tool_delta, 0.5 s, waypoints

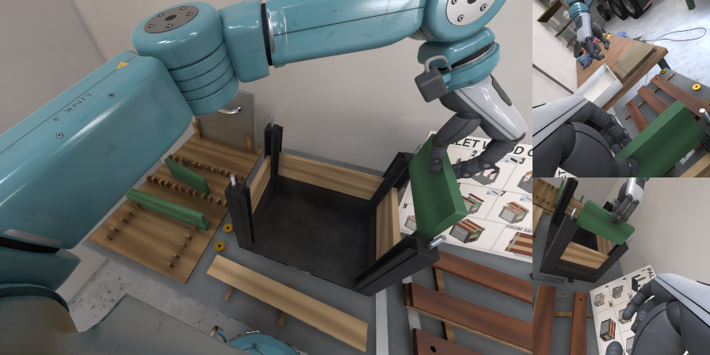R 572 219 31, 0 100 0, -49 0 87, 19, tips 17 23 106, 17 71 107, 6 44 74. L 285 226 219, 2 100 -1, -94 3 35, 9, tips 15 -36 124, 23 -60 125, 7 -60 125. Base. Head 20 49. Camera 557, 0 75 66, 100 0 0

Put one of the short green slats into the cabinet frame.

R500500500500500500501t500500500i500500500m500500500 L500501528500500500491t501483494i499509497m499509496 B500500500 E499500
